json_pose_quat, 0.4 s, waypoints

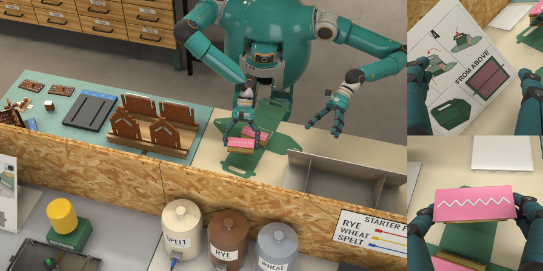R 547 -6 951, 67 6 -74, 8 -100 -1, 101, tips 0 -61 146, 12 57 147, -12 57 147. L 495 284 1049, 82 -38 -42, -56 -64 -52, 126, tips 0 75 145, 12 -74 147, -12 -74 147. Base. Camera 1787 209 2454, -63 -18 -76, -25 97 -3
{"right": {"position": [0.547, -0.006, 0.951], "rotation": [0.019, -0.933, -0.033, -0.358], "gripper": 0.101, "thumb": [0.000, -0.061, 0.146], "index": [0.012, 0.057, 0.147], "middle": [-0.012, 0.057, 0.147]}, "left": {"position": [0.495, 0.284, 1.049], "rotation": [0.047, -0.730, 0.421, -0.536], "gripper": 0.126, "thumb": [0.000, 0.075, 0.145], "index": [0.012, -0.074, 0.147], "middle": [-0.012, -0.074, 0.147]}, "base": [0.000, 0.000, 0.000]}

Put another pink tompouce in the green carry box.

{"right": {"position": [0.457, 0.019, 0.947], "rotation": [-0.009, -0.934, 0.037, -0.356], "gripper": 0.085, "thumb": [0.000, -0.058, 0.146], "index": [0.012, 0.054, 0.147], "middle": [-0.012, 0.054, 0.147]}, "left": {"position": [0.495, 0.284, 1.050]}}
